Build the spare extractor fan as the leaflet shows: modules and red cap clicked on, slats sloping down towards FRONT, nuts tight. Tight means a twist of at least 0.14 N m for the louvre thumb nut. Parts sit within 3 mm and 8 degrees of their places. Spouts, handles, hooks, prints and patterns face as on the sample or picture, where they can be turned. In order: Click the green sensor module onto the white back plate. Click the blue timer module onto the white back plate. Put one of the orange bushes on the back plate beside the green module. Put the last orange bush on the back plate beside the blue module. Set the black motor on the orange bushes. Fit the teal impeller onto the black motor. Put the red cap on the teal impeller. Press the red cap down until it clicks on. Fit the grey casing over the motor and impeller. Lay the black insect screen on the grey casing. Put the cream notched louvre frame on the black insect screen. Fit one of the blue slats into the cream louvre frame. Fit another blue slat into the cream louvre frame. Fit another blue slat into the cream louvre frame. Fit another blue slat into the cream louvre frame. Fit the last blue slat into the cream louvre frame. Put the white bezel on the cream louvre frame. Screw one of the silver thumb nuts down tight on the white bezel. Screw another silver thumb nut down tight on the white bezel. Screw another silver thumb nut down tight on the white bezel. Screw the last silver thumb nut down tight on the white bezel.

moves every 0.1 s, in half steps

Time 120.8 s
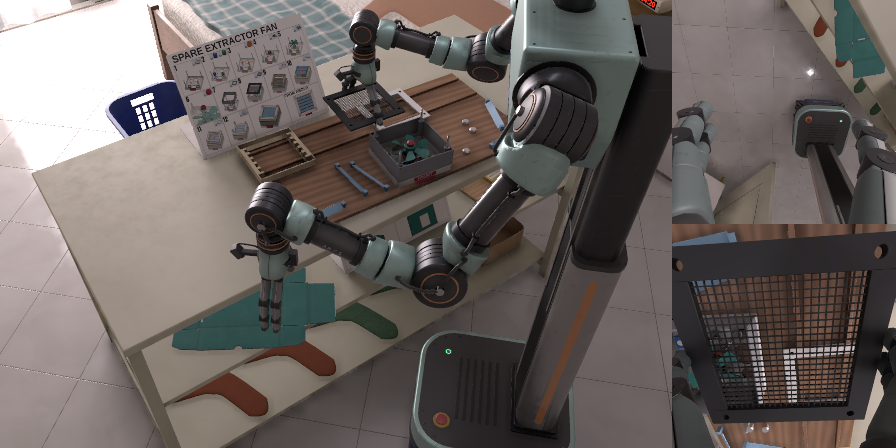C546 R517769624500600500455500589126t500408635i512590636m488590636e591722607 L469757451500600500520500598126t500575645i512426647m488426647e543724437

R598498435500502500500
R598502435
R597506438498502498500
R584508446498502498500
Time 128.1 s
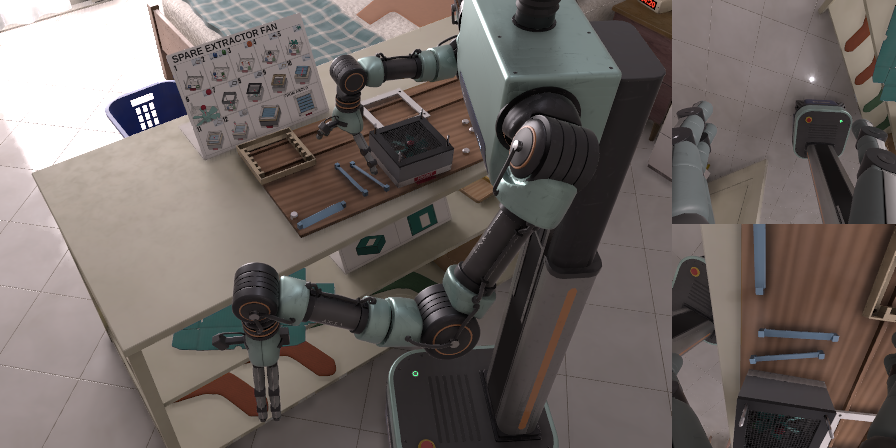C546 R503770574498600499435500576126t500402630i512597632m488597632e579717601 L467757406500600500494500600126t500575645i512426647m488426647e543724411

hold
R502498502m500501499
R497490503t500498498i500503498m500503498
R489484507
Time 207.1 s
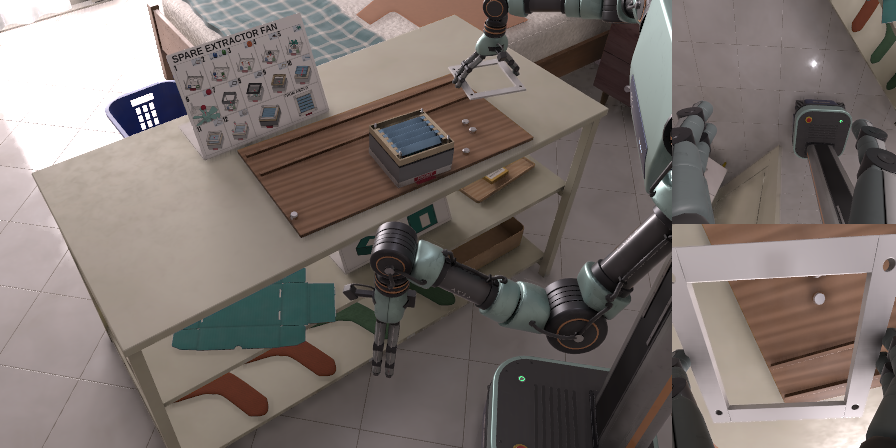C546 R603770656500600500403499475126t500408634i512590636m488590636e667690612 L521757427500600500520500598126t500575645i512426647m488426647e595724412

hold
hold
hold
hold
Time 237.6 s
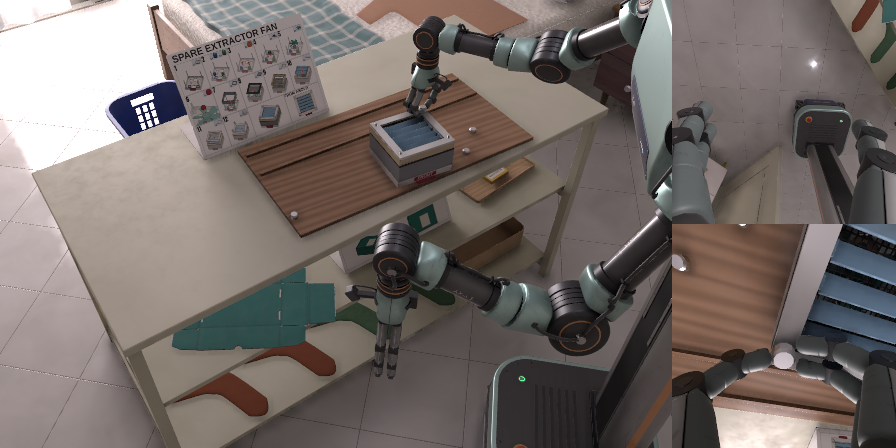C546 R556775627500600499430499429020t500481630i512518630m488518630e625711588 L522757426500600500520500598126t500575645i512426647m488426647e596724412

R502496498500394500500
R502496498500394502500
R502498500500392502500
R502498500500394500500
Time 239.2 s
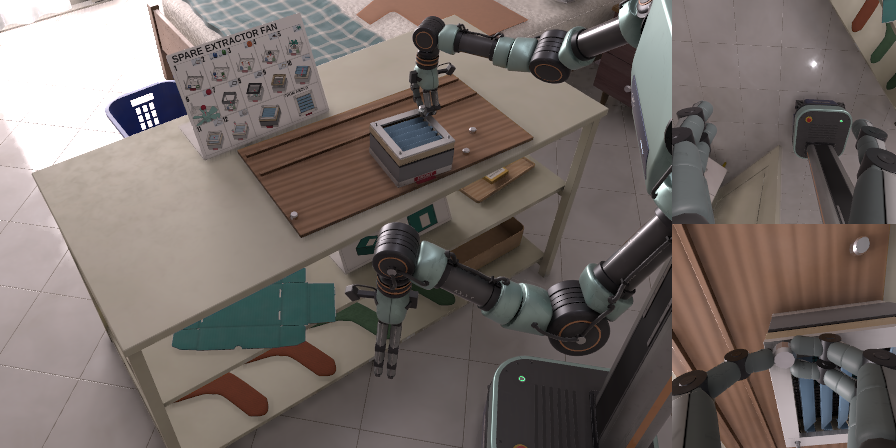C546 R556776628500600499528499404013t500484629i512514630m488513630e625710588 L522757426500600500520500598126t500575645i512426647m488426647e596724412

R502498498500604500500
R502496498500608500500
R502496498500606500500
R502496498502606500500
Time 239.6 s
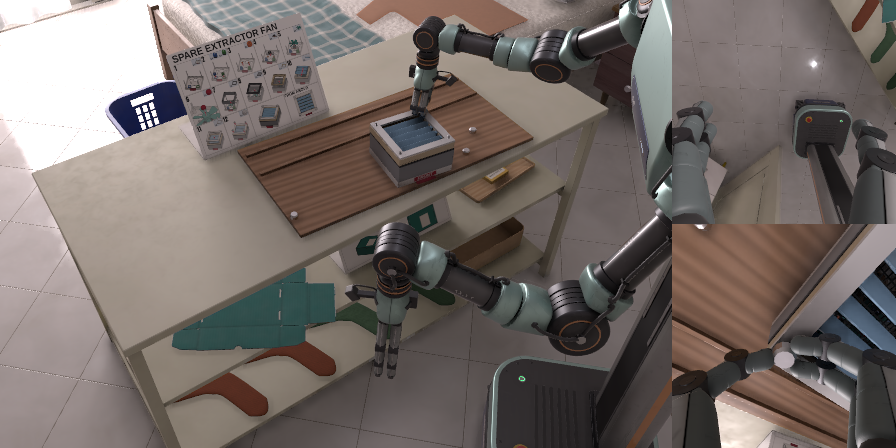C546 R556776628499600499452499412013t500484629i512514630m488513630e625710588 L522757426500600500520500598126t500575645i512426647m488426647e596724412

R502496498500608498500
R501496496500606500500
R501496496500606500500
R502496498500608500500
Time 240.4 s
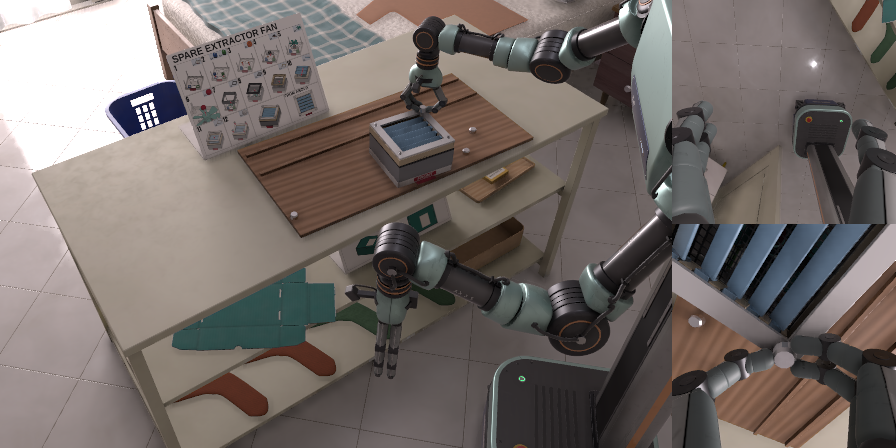C546 R556776627500600499413500550013t500484629i512514630m488513630e625711588 L522757426500600500520500598126t500575645i512426647m488426647e596724412

R502496498500606500500m500496498
R502496498500604498500
R502496498500606498500
R502498498500608500500
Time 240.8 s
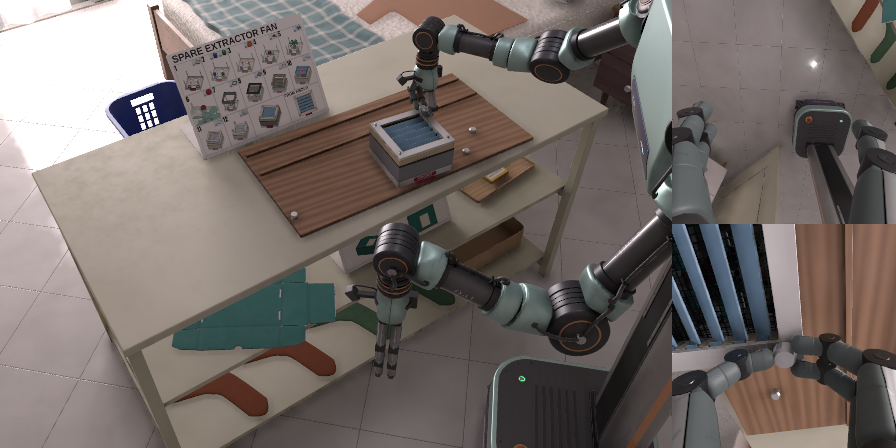C546 R556776627500600499463501593013t500484629i512514630m488513630e625710588 L522757426500600500520500598126t500575645i512426647m488426647e596724412

R502496500500608500500
R502496500500604500500
R502496500500606500500
R502496500500606500500
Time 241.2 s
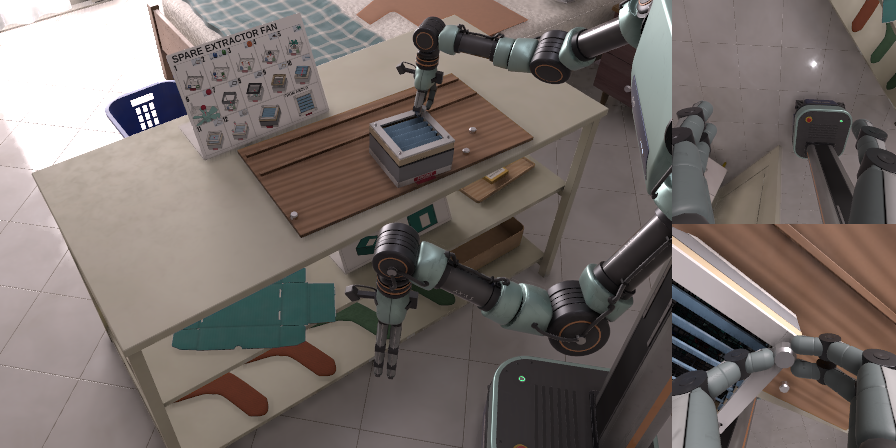C546 R555776627499600500549501587013t500484629i512514630m488513630e625711588 L522757426500600500520500598126t500575645i512426647m488426647e596724412

R502496500500608498500
R502496500500606498500
R502496500500606500500
R504496499500604500500t500505498i500496498m500497498
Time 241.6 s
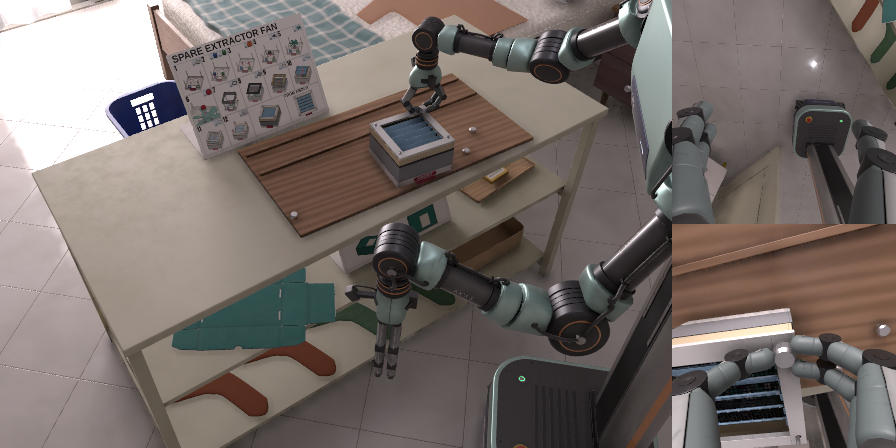C546 R555776627500600500593500536013t500484629i512514631m488513630e625710588 L522757426500600500520500598126t500575645i512426647m488426647e596724412

R504496499500606500500t500502499i500499499m500499499
R504496499500600500500t500499500i500501500m500501500
R502496498500564500500t500498500i500502500m500502500
Rt500496500i500504500m500503500
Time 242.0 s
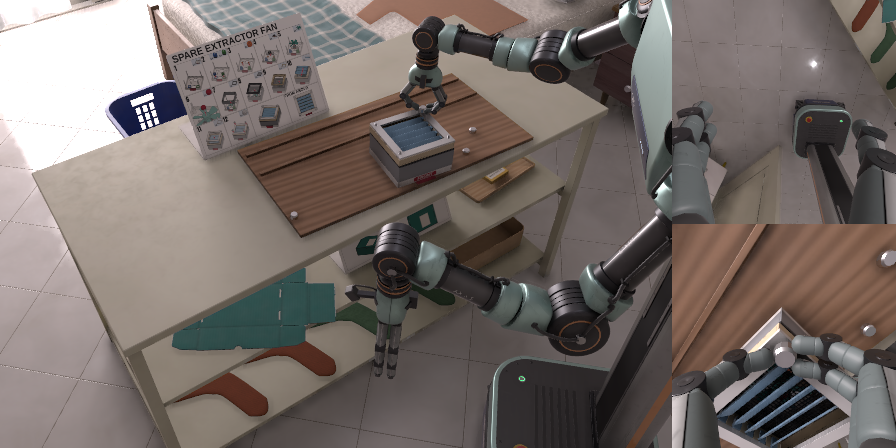C546 R555775627500600500595500470016t500482630i512515631m488515630e625710588 L522757426500600500520500598126t500575645i512426647m488426647e596724412

R503498497m500503500
Rt500499500m500503500
R502498500500492500500
R502496498500456500500
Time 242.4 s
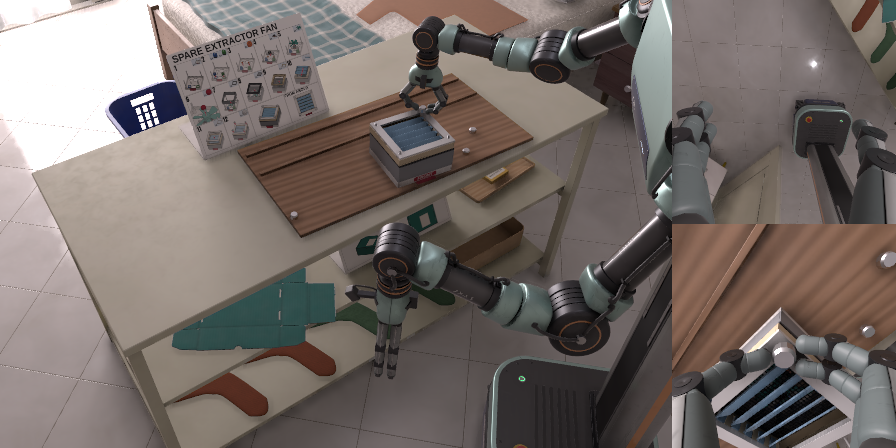C546 R556776628500600499596500472021t500480630i512518631m488517630e625710588 L522757426500600500520500598126t500575645i512426647m488426647e596724412

R502496498500418502500m500501500
R503496497500398502500
R504496499500394500500
R502498498500394500500
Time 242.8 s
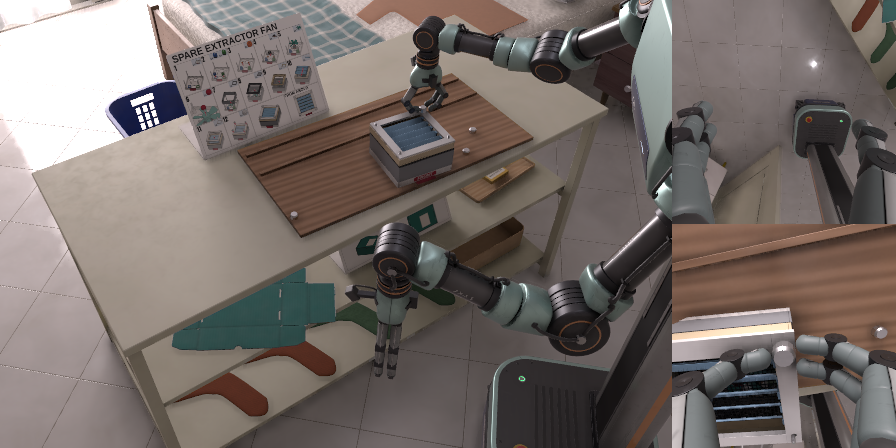C546 R556775627500600499592500539021t500480630i512518631m488518630e625711588 L522757426500600500520500598126t500575645i512426647m488426647e596724412

R502498498500394502500
R502498498500394502500
R502498500500394500500
R502498498500392500500
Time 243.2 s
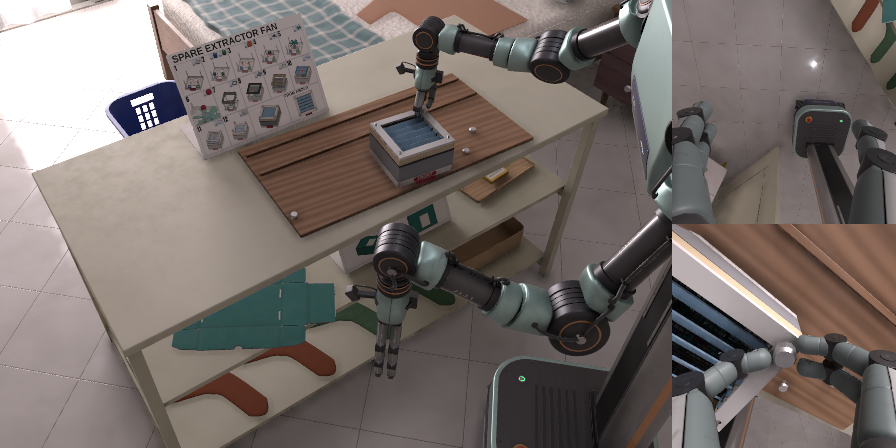C546 R555775627500600499528501596021t500480630i512518631m488518630e625710588 L522757426500600500520500598126t500575645i512426647m488426647e596724412

R502496498500392502500
R503496497500396502500
R504498499500396500500
R502498500500396500500
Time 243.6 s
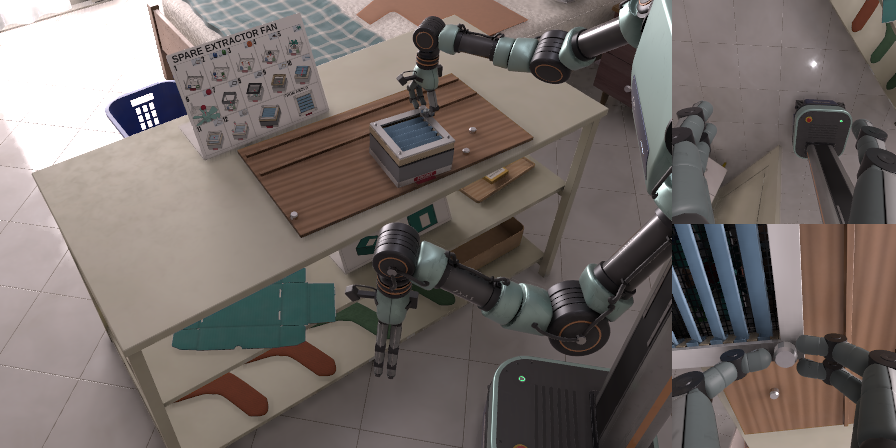C546 R556775627500600499452501588021t500480630i512518631m488518630e625711588 L522757426500600500520500598126t500575645i512426647m488426647e596724412

R500498498500394502500
R502498498500394502500
R503496497500396500500
R502496500500396500500
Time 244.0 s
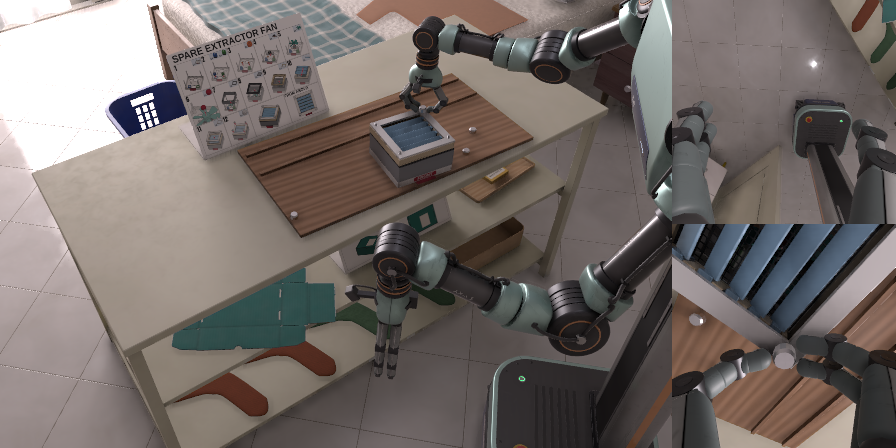C546 R555775627500600499404500529021t500480630i512518631m488518630e625711588 L522757426500600500520500598126t500575645i512426647m488426647e596724412

R502498500500392502500
R502498498500392502500
R502496498502396500500
R502496498502394500500
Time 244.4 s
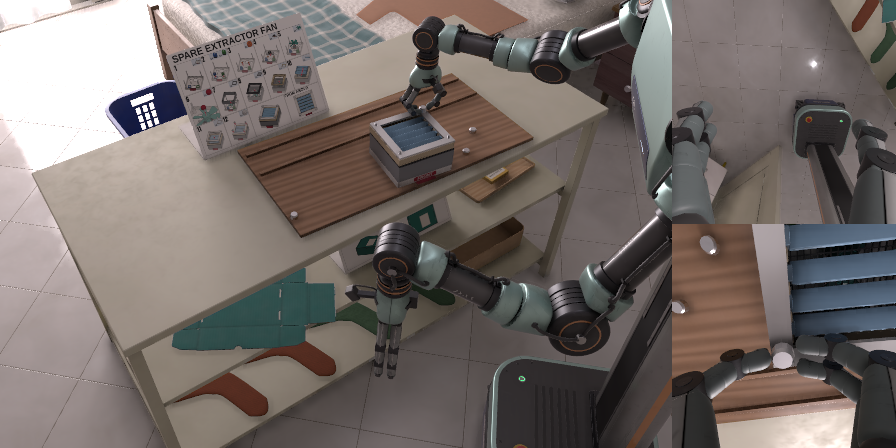C546 R555775627500600500412500452021t500480630i512518631m488518630e625711588 L522757426500600500520500598126t500575645i512426647m488426647e596724412

R502498498500394502500
R502498500500394500500
R502498500500396500500
R502498498500396500500
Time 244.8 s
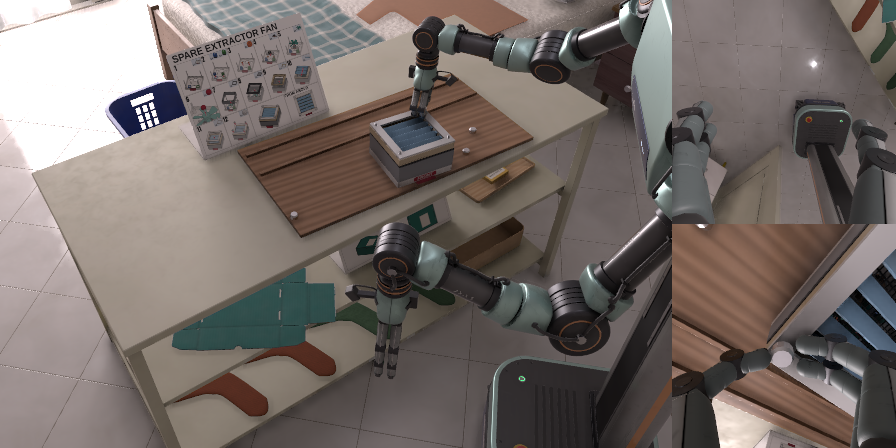C546 R555775627500600500472500404021t500480630i512518631m488518630e625711588 L522757426500600500520500598126t500575645i512426647m488426647e596724412

R502498498500392500500
R502496498500394500500
R502496498500394502500t500501499
R502500498500394502500
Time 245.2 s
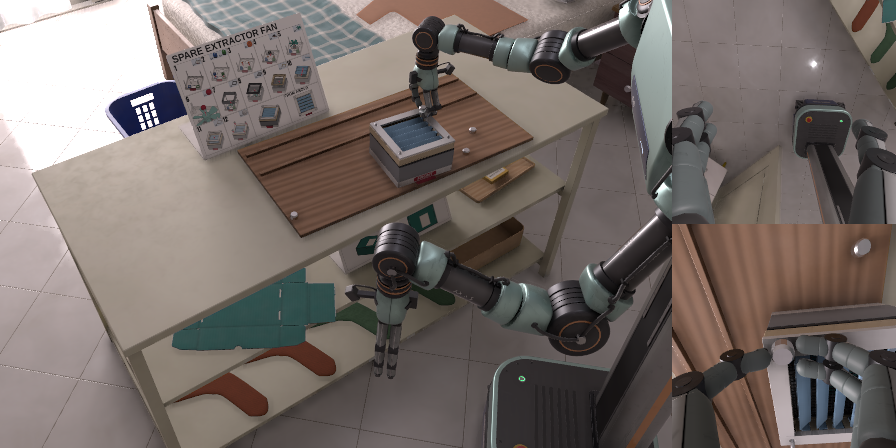C546 R555775627500600500548500412021t500480629i512518631m488518630e625711588 L522757426500600500520500598126t500575645i512426647m488426647e596724412

R504502499500402500500t500505500i500496500m500496500
R502500498500438500500i500495500m500495500
Rt500499500i500495500
R503498497500496500500t500498500i500495500m500495500
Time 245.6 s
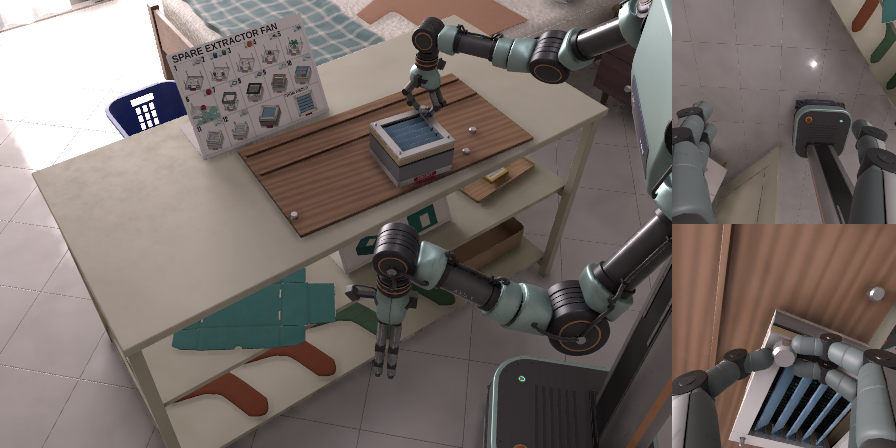C546 R555776627500600499577500436015t500482630i512514631m488514630e625711588 L522757426500600500520500598126t500575645i512426647m488426647e596724412

R503498497t500500499i500499499m500500499
Rt500507497i500496498m500497498
Rt500511495i500495497m500495497
hold
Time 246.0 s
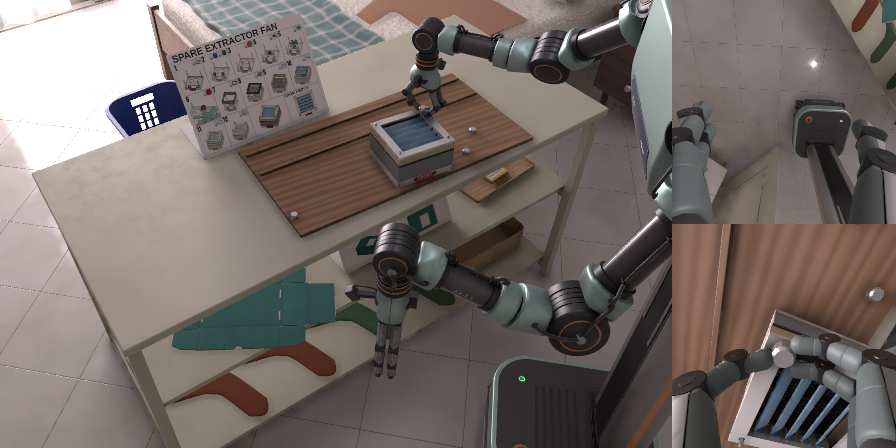C546 R555776627500600499577499436012t500484629i512514631m488511629e625711588 L522757426500600500520500598126t500575645i512426647m488426647e596724412

Ri500492496m500495498
Rt500510494i500490495m500494497
Rt500512493i500489495m500493497
Rt500513492i500489494m500493496
Ri500488494m500492496
R502496498500508502500
R502496498500546502500
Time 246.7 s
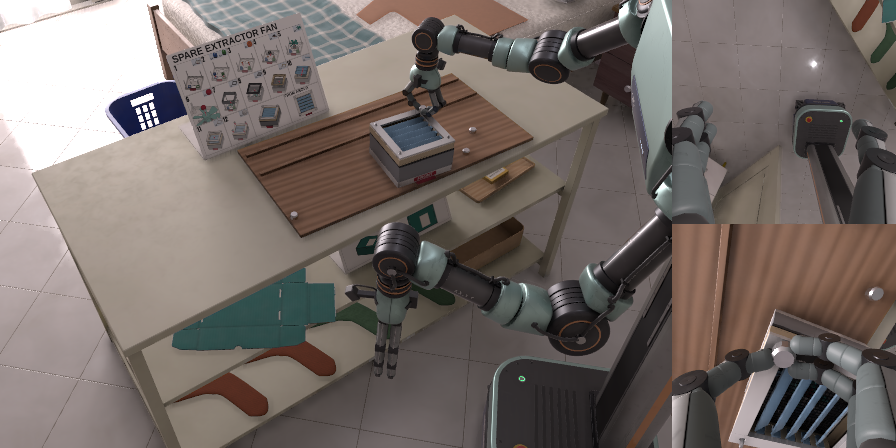C546 R555776627500600499576499435011t500484629i512513630m488510629e624710588 L522757426500600500520500598126t500575645i512426647m488426647e596724412

R502496500502588500500t500514492i500487494m500491496
R502496500502608500500t500513492i500488494m500492496
R502496500502612500500t500514492m500491496
R502498500500610500500t500516490i500486492m500490494
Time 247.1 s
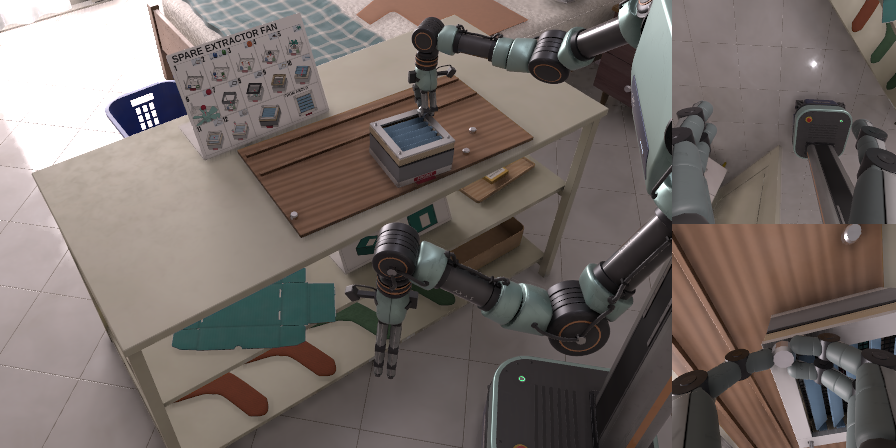C546 R555776627500600499524499403011t500484630i512513631m488510629e624710588 L522757426500600500520500598126t500575645i512426647m488426647e596724412

R502498500500612500500t500514492i500488494m500491496
R502496500502614500500t500515491i500487493m500490495
R502496500502612500500t500516490i500485492m500489494
R502498500502612500500t500517489i500485491
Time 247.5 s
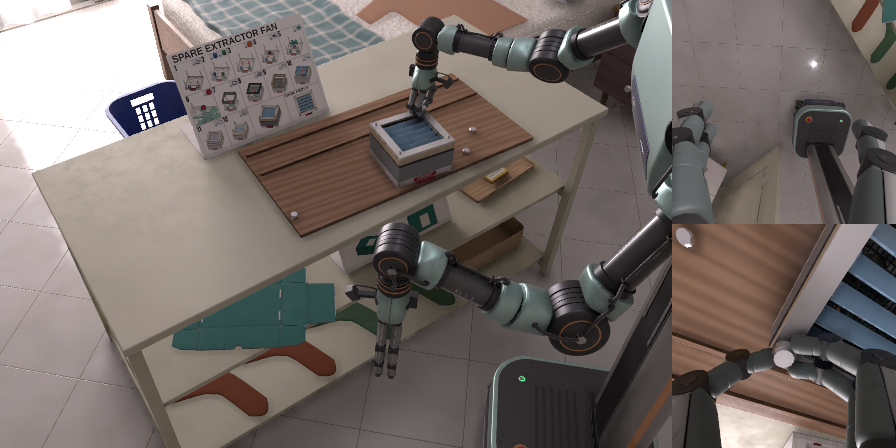C546 R555776628500600499437499422011t500484630i512513631m488510629e624710588 L522757426500600500520500598126t500575645i512426647m488426647e596724412

R504498499502614500500t500516489
R504496499502612500500
R503496497500610498500
R503496497500612498500
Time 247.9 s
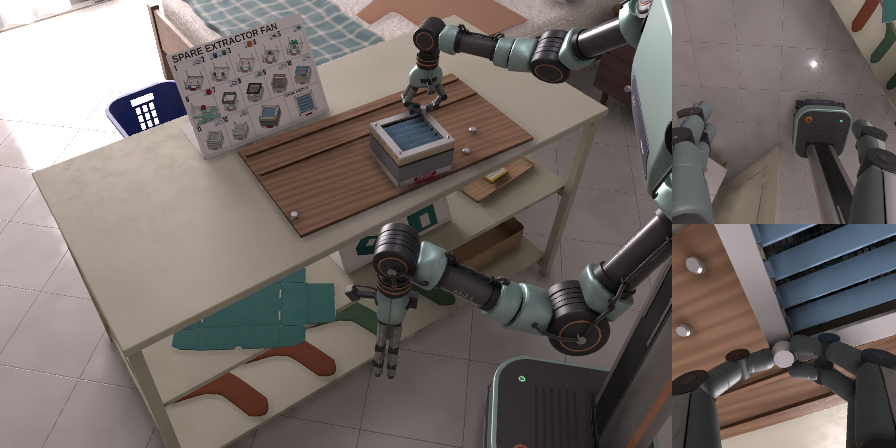C546 R555776628499600500401499484011t500484630i512513631m488510629e625710588 L522757426500600500520500598126t500575645i512426647m488426647e596724412

R503496497500614498500
R503496497500612498500
R503496497500610498500t500515490i500486492m500490494
R503496497500612498500
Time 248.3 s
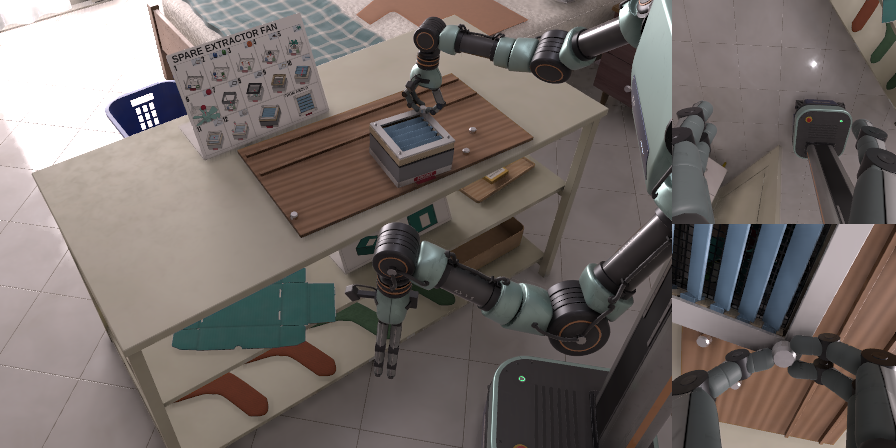C546 R556776628499600499429500570011t500484630i512513631m488510629e625711588 L522757426500600500520500598126t500575645i512426647m488426647e596724412

R503496495500612498500
R503496495500610498500t500514491i500487493m500491495
R501496496500610498500t500515490i500486492m500490494
R501496496500610500500t500514491i500487493m500491495
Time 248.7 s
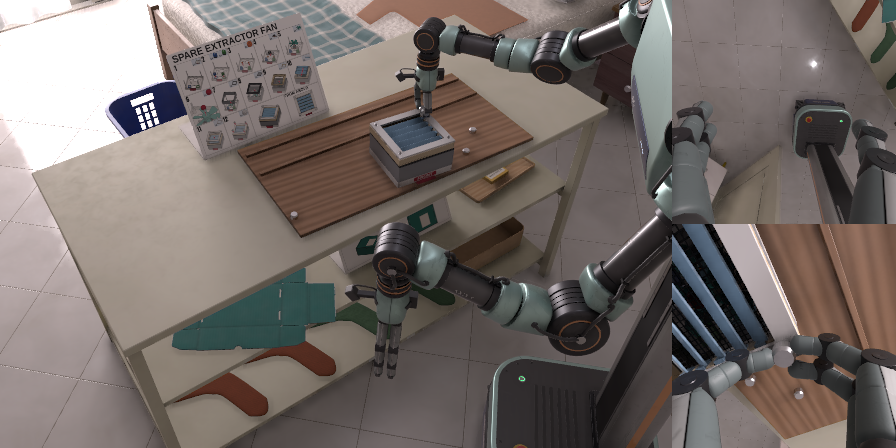C546 R556776628500600500493500600011t500484630i512513631m488510629e625711588 L522757426500600500520500598126t500575645i512426647m488426647e596724412

R501496496498612500500t500511494i500490495m500493497
R501496496498610500500
R501496496498612500500
R502496498498614500500m500493496
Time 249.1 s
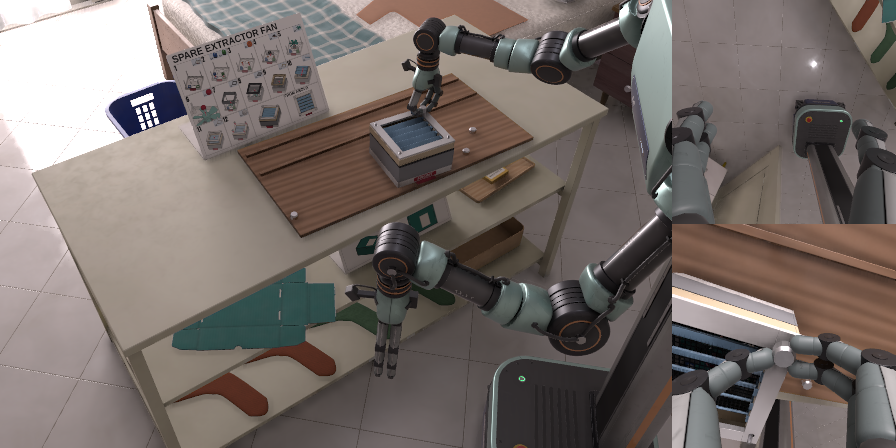C546 R556776627500600500568500573011t500484630i512513631m488511629e626711588 L522757426500600500520500598126t500575645i512426647m488426647e596724412

R502496498498614500500t500512493i500489494
R502496498500610500500
R500496498500604500500
R500496498500568500500t500513492i500488493m500491495
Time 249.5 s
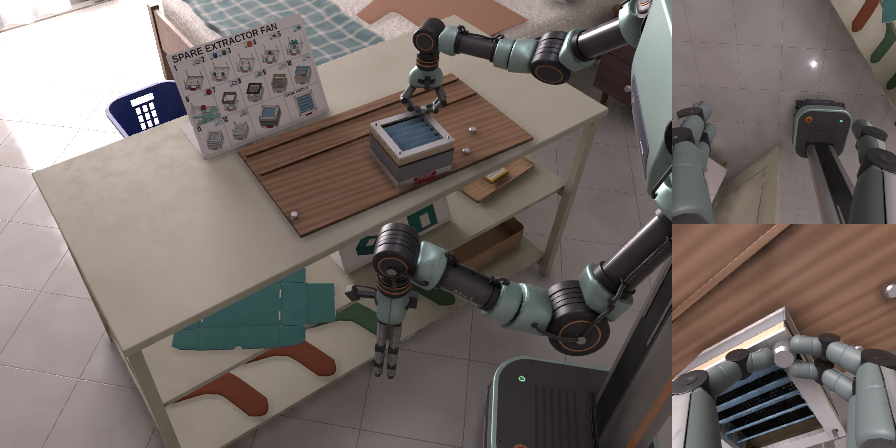C546 R556776627500600500600500490011t500484630i512513631m488511630e625711588 L522757426500600500520500598126t500575645i512426647m488426647e596724412

R502496498t500514491i500487492m500490494
Rt500515490i500486492m500489494
hold
Rt500512493i500489494m500491495
Rt500504498i500496498m500497499
Rt500499500i500501500m500501500
Rt500498500i500502500m500502500
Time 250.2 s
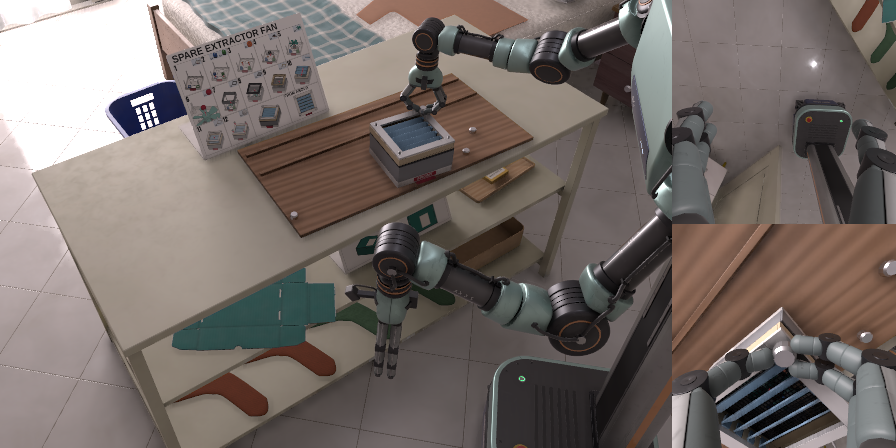C546 R555776627500600500598500480013t500483630i512514631m488512630e625711588 L522757426500600500520500598126t500575645i512426647m488426647e596724412

Rt500497500i500504500m500504500
Rt500496500i500504500m500504500
Ri500504500
Rt500499499m500503500
Ri500501499m500503500
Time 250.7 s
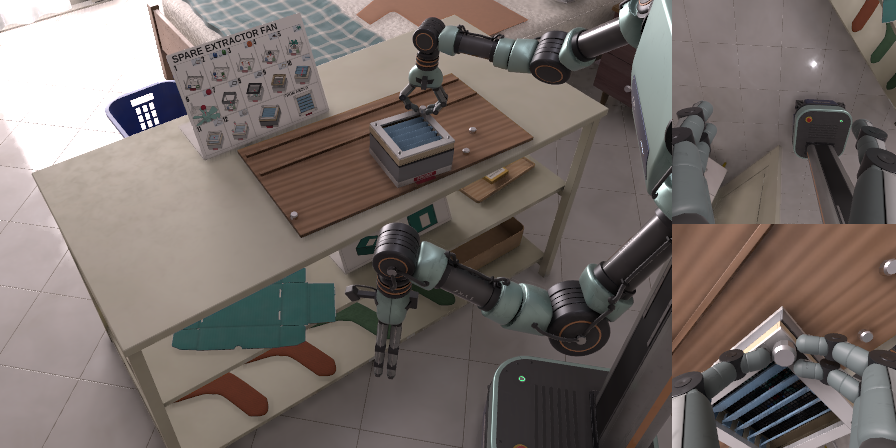C546 R556776627500600500598500480021t500480630i512519631m488516630e625711588 L522757426500600500520500598126t500575645i512426647m488426647e596724412

hold
R502498500500494500500m500502501
R504496501500456500500
R504492501500416500500
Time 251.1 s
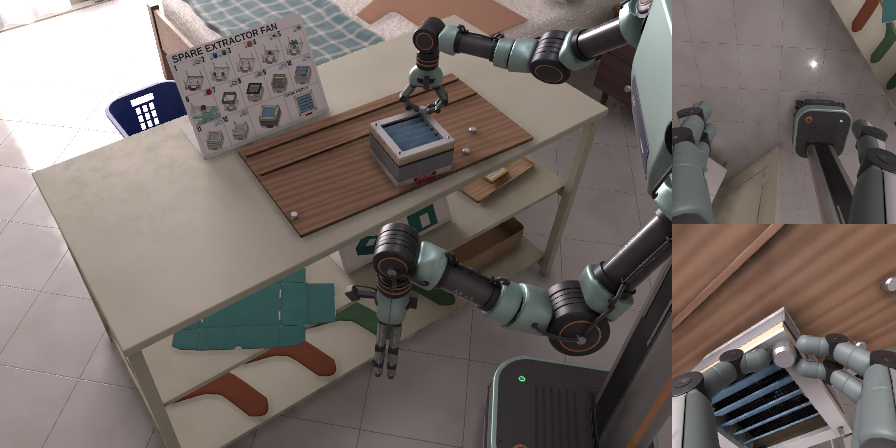C546 R556776627500600500600500502022t500480629i512519630m488519631e625711588 L522757426500600500520500598126t500575645i512426647m488426647e596724412

R504494501500398502500
R504496499500394502500
R503498497500392500500
R503498497500392500500
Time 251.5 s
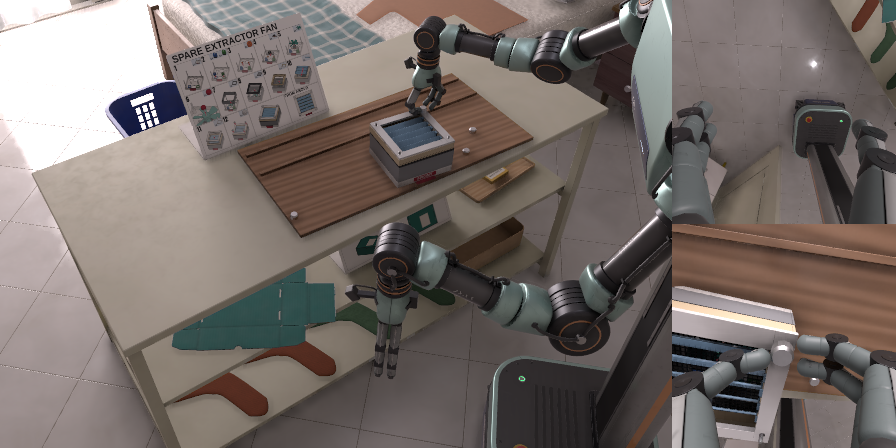C546 R556775627500600500569500572022t500480629i512519630m488519631e626711588 L522757426500600500520500598126t500575645i512426647m488426647e596724412

R502500498500392500500
R502502498500400500500t500505500i500496500m500496500
R502502498500434500500i500495500m500495500
Rt500505500m500495500
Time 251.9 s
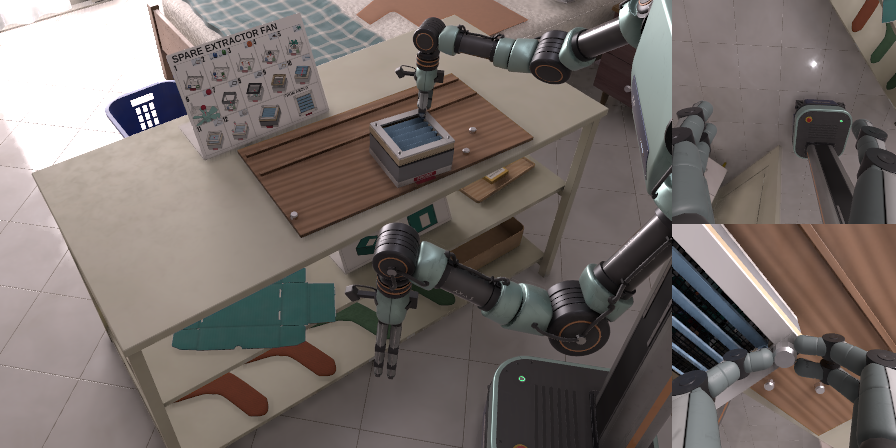C546 R556776627500600499518500598015t500483630i512515631m488515631e625711588 L522757426500600500520500598126t500575645i512426647m488426647e596724412

Rt500499500i500495500m500495500
R504496501500500502500i500495500m500495500
Ri500500499m500495500
Ri500501500m500495500
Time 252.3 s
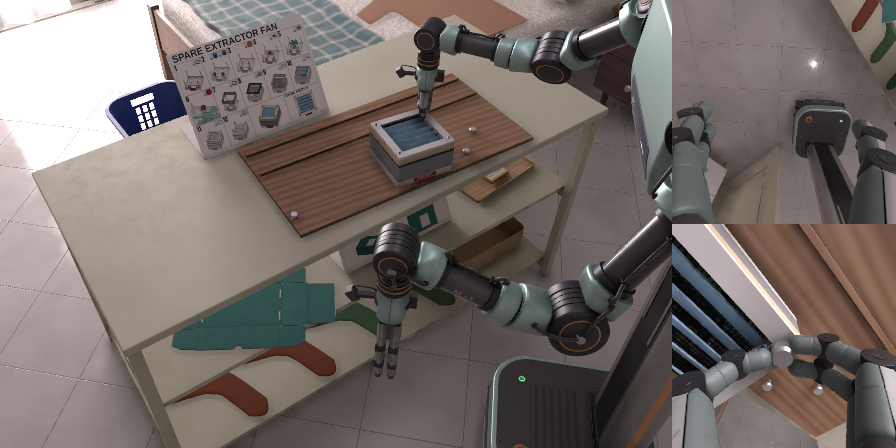C546 R556776628499600500517500598014t500481630i512513631m488510631e626711588 L522757426500600500520500598126t500575645i512426647m488426647e596724412

Rm500495500
Rt500505498i500496499m500497498
Rt500512494i500490496m500493495
Rt500513493i500489495m500492494
R502498498t500513492m500491493
Rt500513492i500489494m500490493
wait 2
